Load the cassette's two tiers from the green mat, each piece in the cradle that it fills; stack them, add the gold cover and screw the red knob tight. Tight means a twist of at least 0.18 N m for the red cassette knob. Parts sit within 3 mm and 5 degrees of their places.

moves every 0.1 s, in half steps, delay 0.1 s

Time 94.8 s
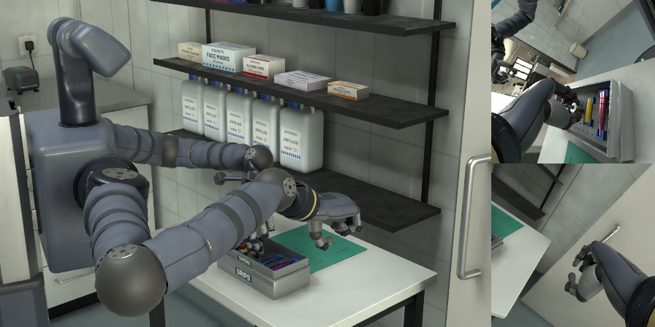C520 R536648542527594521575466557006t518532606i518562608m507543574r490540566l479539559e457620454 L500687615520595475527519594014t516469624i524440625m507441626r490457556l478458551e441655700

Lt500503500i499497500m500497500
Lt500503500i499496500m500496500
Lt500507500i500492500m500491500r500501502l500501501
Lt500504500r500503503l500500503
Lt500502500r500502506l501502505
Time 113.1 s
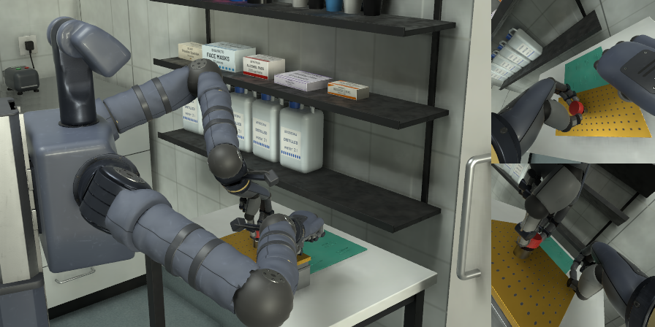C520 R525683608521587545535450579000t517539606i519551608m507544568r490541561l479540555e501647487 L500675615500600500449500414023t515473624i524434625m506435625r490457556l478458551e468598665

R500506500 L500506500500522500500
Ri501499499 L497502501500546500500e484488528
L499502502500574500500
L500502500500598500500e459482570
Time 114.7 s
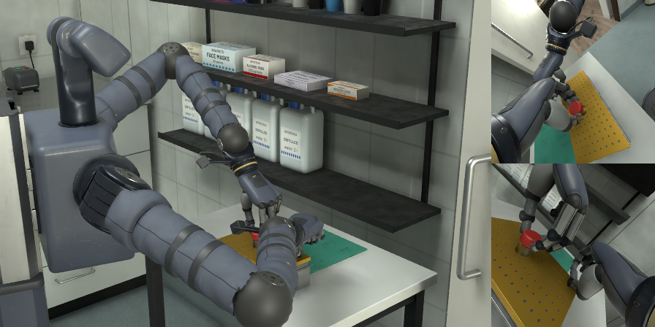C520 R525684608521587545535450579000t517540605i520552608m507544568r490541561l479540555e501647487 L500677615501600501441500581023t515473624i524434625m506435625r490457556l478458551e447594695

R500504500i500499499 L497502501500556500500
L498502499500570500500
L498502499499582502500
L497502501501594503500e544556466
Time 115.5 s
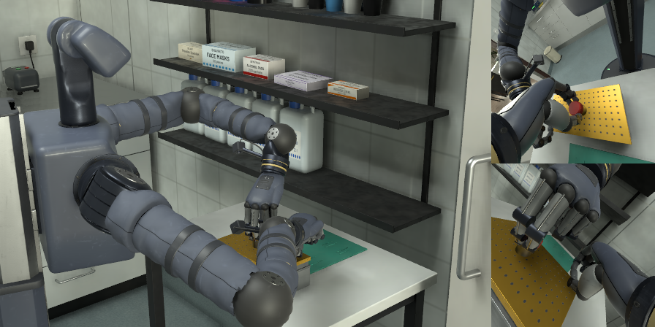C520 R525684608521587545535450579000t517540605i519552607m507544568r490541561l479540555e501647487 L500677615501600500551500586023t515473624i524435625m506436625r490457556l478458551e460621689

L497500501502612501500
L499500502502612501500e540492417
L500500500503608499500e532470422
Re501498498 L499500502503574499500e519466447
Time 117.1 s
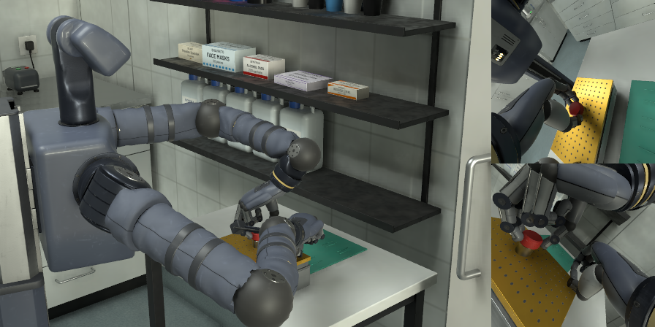C520 R525684608521587545535450579000t517540605i519552607m507544568r490541561l479540555e501647487 L499677615500600500599500489026t516476624i524434625m506435625r490457556l478458551e472623666

L501500503500476500500t500508500i500491500m500490500r500502502l500501502
L499500502500450500500r500501504
L500500500500416500500t499504500r500502507l501502505e477504556
L502500501498396499500t499500500l502503504
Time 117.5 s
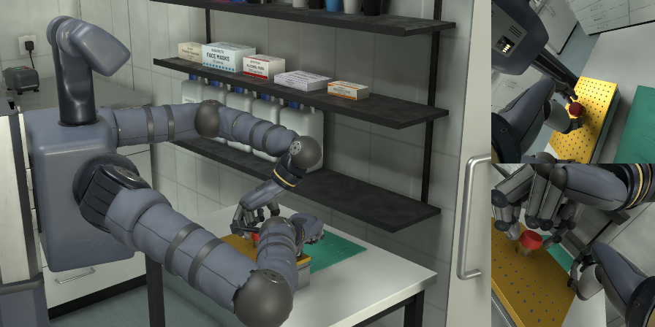C520 R525684608521587545535450579000t517540605i519552607m507544568r490541561l479540555e501647487 L499677615500600500600500510041t516482625i524426625m506426625r490458557l478459552e471624669

L501498503498390499500r500500504l501501505e451502588
L499500502498388499500t500499500r500500502l500501504
L500500500500388500500r500500502l500500503e437494587
Rt501501500 L500498500498388499500e437478576
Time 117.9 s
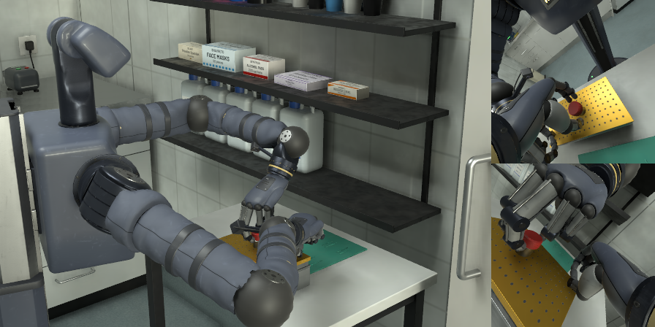C520 R525684608521587545535450579000t517540605i519552607m507544568r490541561l479540555e501647487 L500677615500600501563499578043t515482624i524424625m506424625r490459563l479461558e462625686

L500498500498388499500r500500502
L500498500498398499500r500501501
L500498500499414497500r500501501e459444531
L500500500499424497500
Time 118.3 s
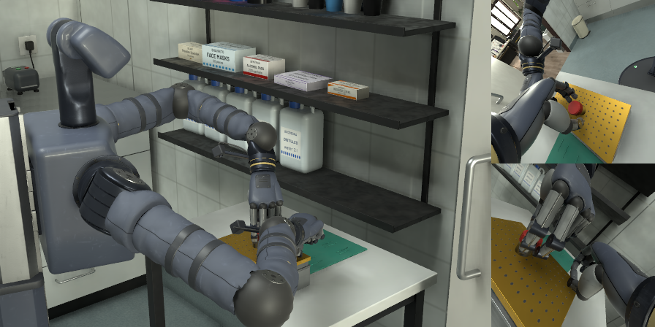C520 R525684608521587545535450579000t517540605i519552607m507544568r490541561l479540555e501647487 L500677616499600501480499598043t515482624i524424625m506424625r490459566l479461559e448615701

L500500500498430499500
L498500499500436500500e494436489
L498500499500438500500
L499500497500438500500e506468485
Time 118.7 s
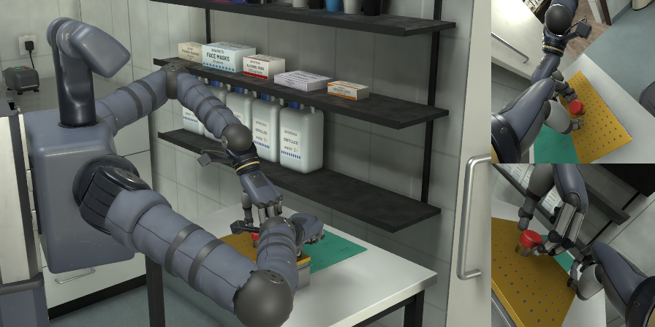C520 R525684608521587545535450579000t517540605i519552607m507544568r490541561l479540555e501647487 L499677616500600501435499576043t515482624i524424625m506424625r490460566l479461559e446603699

L500500500500432500500
L502500501500424500500
L504498500498414499500
L503500499500402500500e554498442
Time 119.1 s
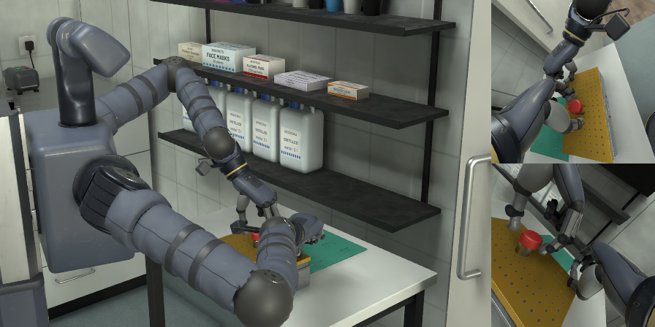C520 R525684608521587545535450579000t517540605i519552607m507544568r490541561l479540555e501647487 L499677616499600501409499541043t515482624i524424625m506424625r490460566l479461559e449602697

L503500499500394500500
L501500498501388498500
L500500500502386501500e564506407
L500500500502388501500
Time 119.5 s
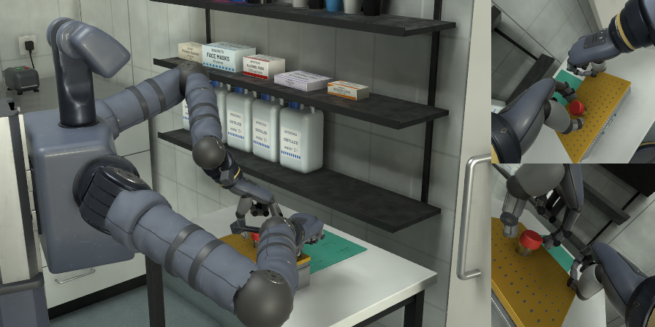C520 R525684608521587545535450579000t517540605i519552607m507544568r490541561l479540555e501647487 L500677615501600499406500466043t515482624i524424625m506424625r490460566l479461559e461603683

L500500500502398501500
L498502499501438503500e523512453
L498502499501478503500
hold
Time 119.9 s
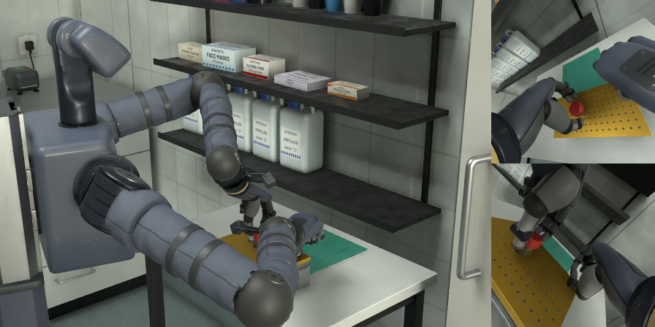C520 R525684608521587545535450579000t518540605i519552607m507544568r490541561l479540555e501647487 L500677615501600500447500415043t515482624i524424625m506424625r490460566l479461559e469606669

hold
Lt500495500i500505500m501505500
hold
Lt500495500m500505500
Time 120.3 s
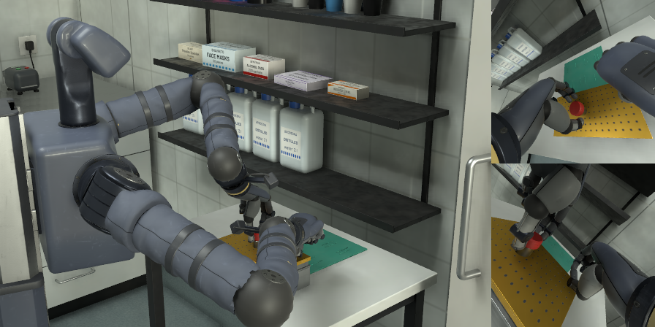C520 R525684608521587545535450579000t517540605i519552607m507544568r490541561l479540555e501647487 L500677615500600500449500414041t515481624i524425625m506425625r490460566l479461559e469605668

Lt500496500i500505500m500505500
Rt501500500 Lt500496500m500505500
Lt500496500i500505500m500505500
Lt500498500i500505500m500505500
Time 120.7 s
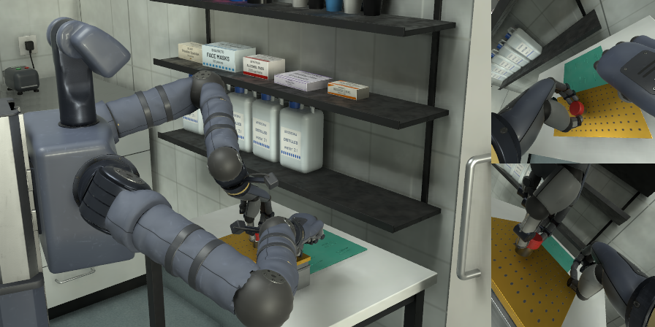C520 R525684608521587545535450579000t517540605i519552607m507544568r490541561l479540555e501647487 L500677615500600500449500414029t515476625i524432625m506432625r490460566l479461559e469605668

Lt500501500i500502500m500502500
Lt500493498i499502499m500503498
L500500500t501485496i499505498m500505497r500500497l501500498
L500500500500504500500t501480495i499507498m499507497
Ri501499499 L500500500500516500500t501482495r500500497l501500497
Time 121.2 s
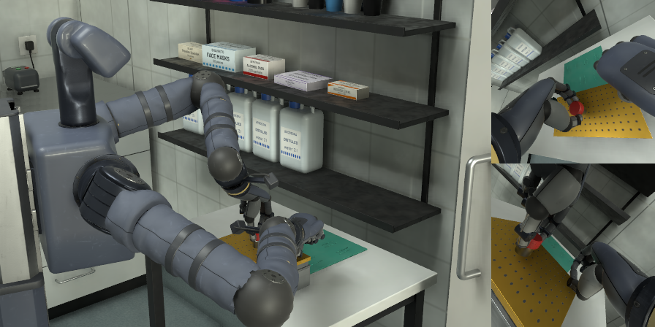C520 R525684608521587545535450579000t518540605i519552607m507544568r490541561l479540555e501647487 L500677615500600500448500415024t516474624i524434625m506435625r490460564l479461558e469605668

L501500503500536500500i499508498m499508497r500500497l501500497
L501500503500570500500m500508497
Rt500499500 L501500503500598500500r500500497l500500498e458484572
L499500502500610500500r500499497l500500498
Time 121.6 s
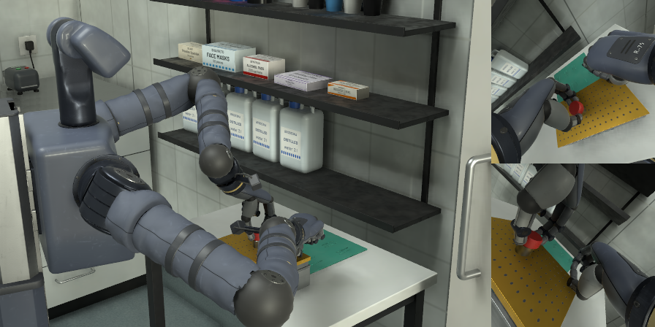C520 R525684608521587545535450579000t518540605i520552607m507544568r490541561l479540555e501647487 L500677615500600500415500448024t516473624i524434625m506435625r490460561l479461555e464603678

L499500502500612500500e437496591
L500500500500612500500r500499497l500499498
L499500502498610499500e435498571
Rt500500501 L497500501497594501500e448480544
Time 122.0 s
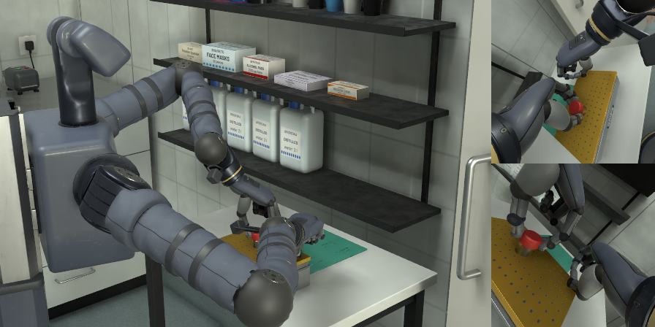C520 R525684609521587545535450579000t517540604i520552607m507544568r490541561l479540555e501647487 L500677615500600501401500517023t516473624i524434625m506435625r490459558l479460553e455603691

Ri500498500 L497500501497578501500t499484496r500499499l500499499
L498500499500570500500e478476511
Ri500498499 L500500500500564500500
L500500500498558499500t500485496m500509497r500499499l500499499e498522510
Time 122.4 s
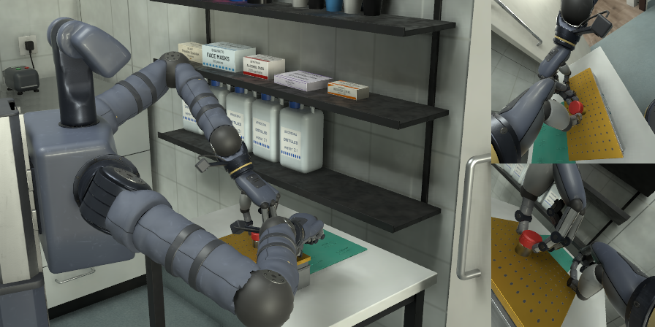C520 R525684608521587545535450579000t517540605i520552608m507544568r490541561l479540555e501647487 L500677615500600501427499568023t515472624i524434625m506434625r490458557l478459552e447599697

L500500500497558501500e502566522
L499500502499560502500e506594522
L500500500500570500500e513606512
L499500502500582500500
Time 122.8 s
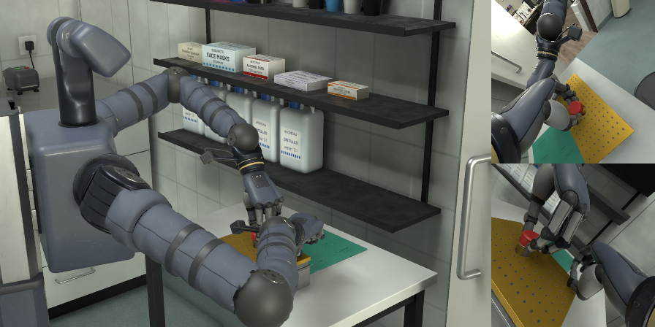C520 R525684608521587545535450579000t517540605i520552607m507544568r490541561l479540555e501647487 L500677615500600501470499595024t515473624i524434625m506434625r490458556l478458551e448615701

L499500502500592500500
L500500500500604500500
L500500500500610500500e562528432
L497500501500612500500
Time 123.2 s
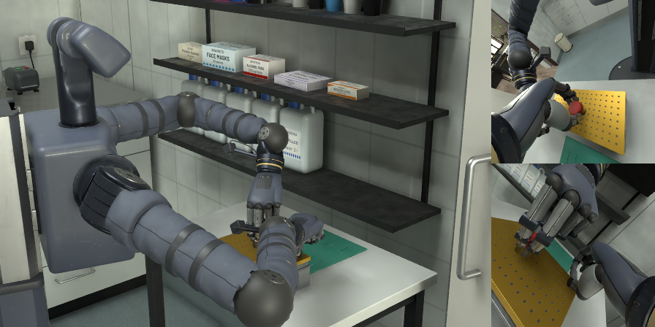C520 R525684608521587545535450579000t517540605i520552607m507544568r490541561l479540555e501647487 L500677615500600500532500595024t515473624i524434625m506434625r490458556l478458551e455625695

L497500501502612501500e560498416
L497500501502612501500
L499500502503612499500e549486412
L499500502503614499500e537460418
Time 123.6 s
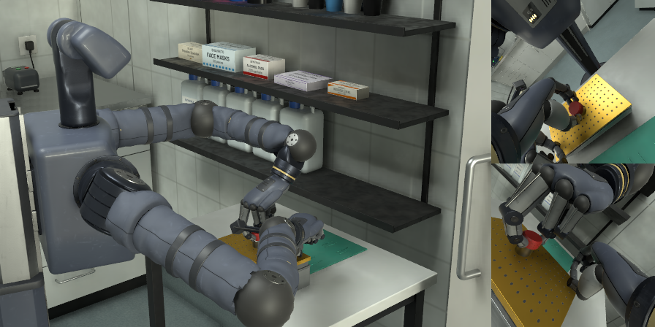C520 R525684608521587545536450579000t518540605i520552607m507544568r490541561l479540555e501647487 L500677615500600499595500531024t514473624i524435625m506435625r490458556l478458551e469626674

L499500502503592499500e528440431
L499500502502548501500
hold
hold
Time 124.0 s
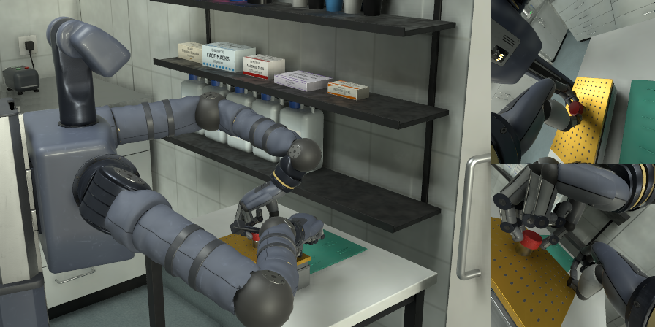C520 R525684608521587545535450579000t517540605i520552607m507544568r490541561l479540555e501647488 L500677615500600499599500489024t515473624i524435625m506435625r490458556l478458551e472618665

Lt502483495r499499500
Lt501491498i499504499m500504499
L499498502503498499500t500499500i500501500m500501500r500501500
Lt500501500i500499500m500499500r501501500
L501498503500496500500t500502500i500497500m500497500
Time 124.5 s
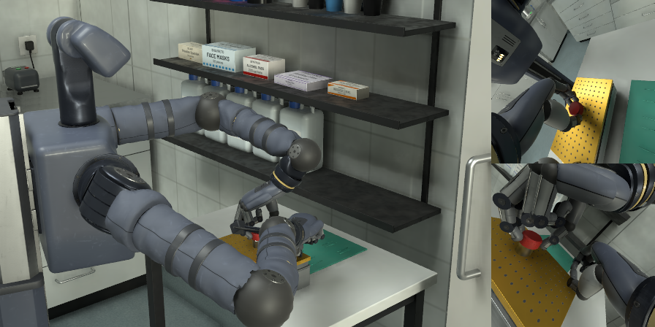C520 R525684608521587545535450579000t517540605i520552607m507544568r490541561l479540555e501647487 L500677615500600500599500489026t514475625i524434625m506434625r490458556l478458551e472618665

L501498503500490500500t500503500i500496500m500496500
L501500503500480500500t501506500i500492500m500492500r500500502l500501501
L500502500500456500500t501506500i500493500m500492500r499501504l500501504e489498526
L500502500498422499500l500501503
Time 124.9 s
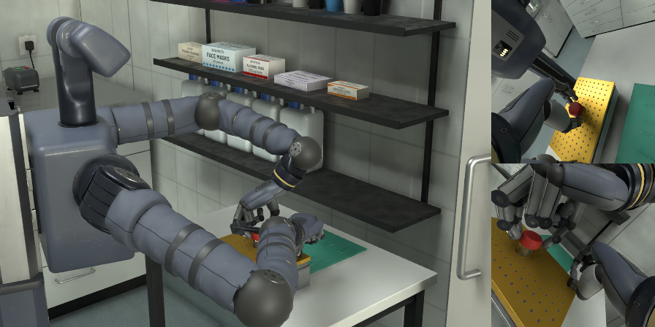C520 R525684608521587545535450579000t517540605i520552607m507544568r490541561l479540555e501647487 L500677615500600500600500501036t515480625i524428625m506428625r491458557l478459551e472618666

L499500502498398499500i500498500r500501506l501501505
L499498502500390500500i500499500r500501505e455500585
L499498502500388500500r500501505l500500503
L500498500498388499500r500500502l500500502e440480584
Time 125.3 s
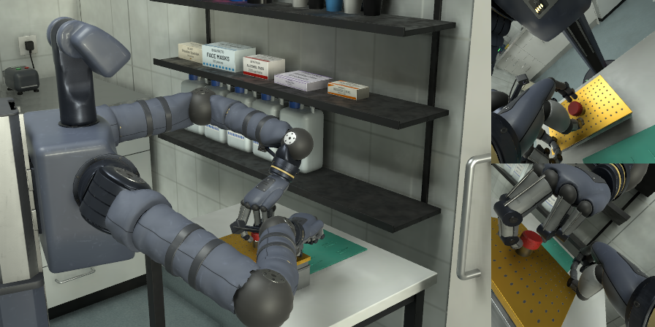C520 R525684609521587545535450579000t517540605i520552607m507544568r490541561l479540555e501647487 L500677616500600501573499568043t515483625i524425625m506424625r490460564l479460557e466619680

L500500500498388499500r500500502l500500502
L500500500498388499500e434456566
L500500500498394499500
L500498500499408497500l501501501e458424520
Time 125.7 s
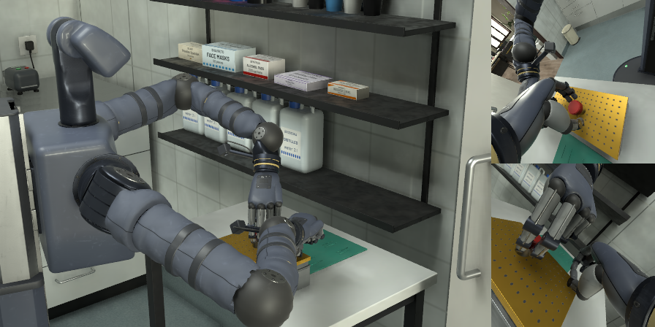C520 R525684609521587545535450579000t517540605i520552607m507544568r490541561l479540555e501647487 L500677616499600501500499600043t515483625i524425625m506424625r490460566l478460559e453613695

L499498497499418497500e472398489
L499498497498434499500e485386462
L499498497498458499500
L500500500500472500500
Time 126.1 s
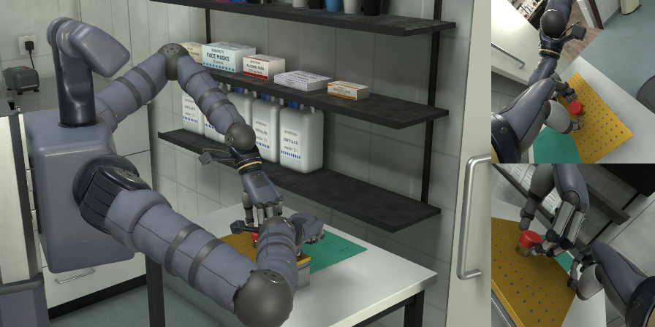C520 R525684608521587545535450579000t517540605i520552607m507544568r490541561l479540555e501647487 L500677615500600500448500585043t515483625i524425625m506424625r490460566l479461560e447593694

L502502501500478500500
L502500501500478500500
L499500502500478500500e499434433
L497500501500478500500e499456454
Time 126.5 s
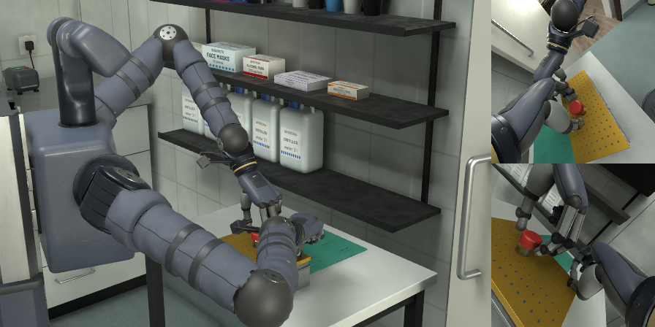C520 R525684608521587545535450579000t517540605i520552607m507544568r490541561l479540555e501647487 L500677616500600500433500574043t515483625i524425625m506424625r490460566l479461560e447575680

L498500499500480500500
L502500501500478500500
L503500503500476500500
L502500501500466500500
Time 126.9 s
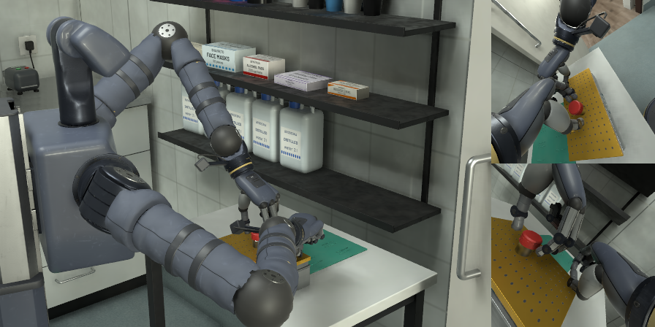C520 R525684609521587545535450579000t517540605i520552607m507544568r490541561l479540555e501647487 L499677616500600500423500564043t515483625i524425625m506424625r490460566l479461560e447577682

L501500498500440500500e513540520
L503500499500416500500
L501500498500402500500e542516461
L501500498500394500500e554516440
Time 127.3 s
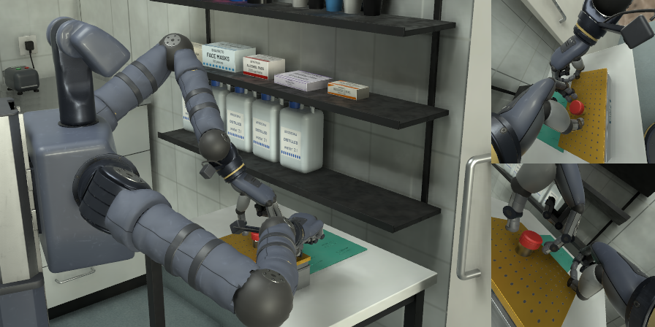C520 R525684609521587545535450579000t517540605i520552607m507544568r490541561l479540555e501647487 L500677616500600500401500511043t515483625i524425625m506424625r490460566l479461560e452586684

Rt501500500 L501500498500388500500e560524432
L500502500502386501500
L497502501502388501500
L498500499502394501500e542516422
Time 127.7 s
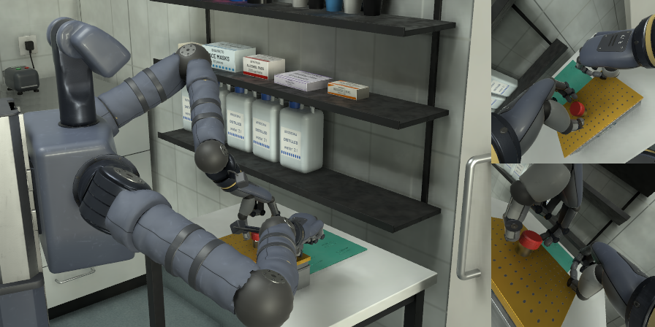C520 R525684608521587545535450579000t517540605i520552607m507544568r490541561l479540555e501647487 L500676616501600499418500442043t515483625i524425625m506424625r490460566l479461560e461590673

L498502499501430503500
L499502497501472503500
hold
hold
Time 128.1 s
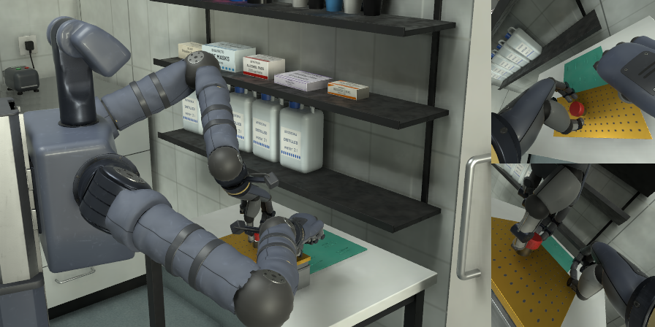C520 R525684608521587545535450579000t518540605i520552607m507544568r490541561l479540555e501647488 L500677615500600500449500414043t515483625i524425625m506424625r490460566l479461560e467592662

Lt500496500i500503500m500503500
L500500500t500494500i500504500m500505500
Li500504500m500505500
Lt500495500i500504500m500505500
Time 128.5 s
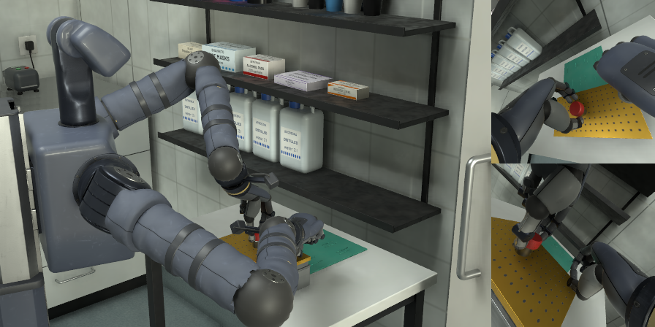C520 R525684608521587545535450579000t517540605i520552607m507544568r490541561l479540555e501647487 L500677615500600500449500414035t515478625i524428625m506428625r490460566l479461560e467592662

Lt500495500i500504500m500505500
Lt500495500i500504500m500505500
Lt500500499i500504500m500505500
Li500504500m500505500
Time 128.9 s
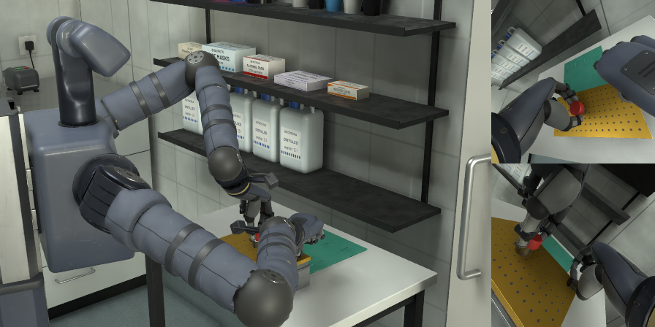C520 R525684608521587545535450579000t517540605i520552607m507544568r490541561l479540555e501647487 L499677615500600500449500414027t515475625i524432625m506433625r490460566l479461560e467592662

Li500505500m500501500
Lt500493499i500501500m500502499r500500499
Lt501485498i499503499m500504498r500500497l500500498
Lt502479496i499506498m500507497
L500500500500502500500t502481496r500500497l501500497
L502500501500514500500t502482495i499509498m500509497r500500497l501499497
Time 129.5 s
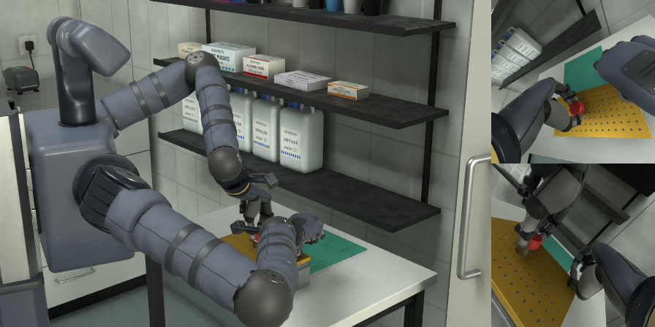C520 R525684608521587545535450579000t517540605i520552607m507544568r490541561l479540555e501647487 L499677615500600500449500414024t515474624i524434625m506435625r490460564l479461558e467592662

L501500503500532500500i499509497r500500497
L501502503500562500500r500500497l500500498
L502502501500592500500r500500497l500500498e465486566
L502500501500608500500
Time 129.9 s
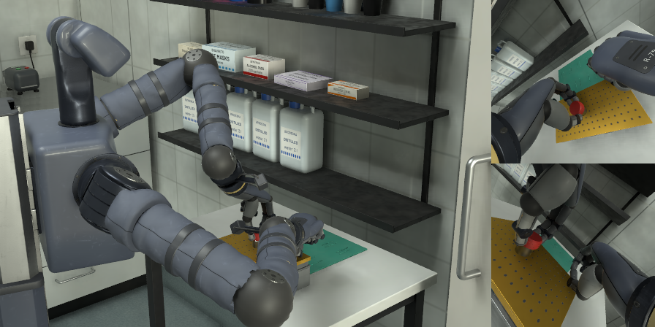C520 R525684608521587545535450579000t517540605i520552607m507544568r490541561l479540555e501647487 L500677616500600500423500436023t515473624i524435625m507436625r490460560l479461555e463590671

L500500500500612500500i499508498r500499497l500499498e444496590
L500500500499612502500
L498500499499610502500e442498574
L498500499498592499500m499508497r499499499l500499499
